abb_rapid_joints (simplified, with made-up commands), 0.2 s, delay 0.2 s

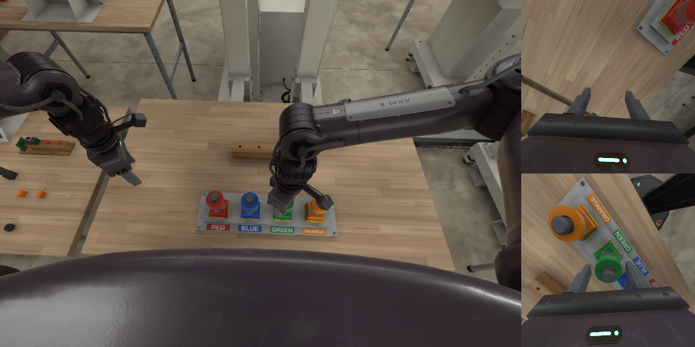R joints 87 23 -109 114 -73 -11 123, 349 -53 107, 0 -1 -100, -83 56 0, 64. L joints 113 72 -129 113 -71 0 -112, 403 354 157, 0 -1 -100, -87 -49 1, 64. Torso joints 932. Base. Head 2 62. Camera 121 5 694, 47 2 -88, 4 -100 0
T_ROB_R: MoveAbsJ [86.7,23.1,-109.2,113.7,-72.5,-11.1,123.2], v10, fine, tool0;
T_ROB_R: g_MoveTo 63.7;
T_ROB_L: MoveAbsJ [112.6,71.9,-128.8,112.6,-71.5,0.1,-112.1], v10, fine, tool0;
T_ROB_L: g_MoveTo 63.8;
Set_torso [932.2];
Set_base [0.0,0.0,0.0];
Set_head [2.2,61.7];

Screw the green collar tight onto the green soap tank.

T_ROB_R: MoveAbsJ [93.8,25.2,-111.0,118.4,-71.2,-6.2,123.7], v150, fine, tool0;
T_ROB_L: MoveAbsJ [113.7,71.6,-130.2,112.7,-70.9,0.3,-111.9], v30, fine, tool0;
Set_base [-0.1,0.0,0.0];
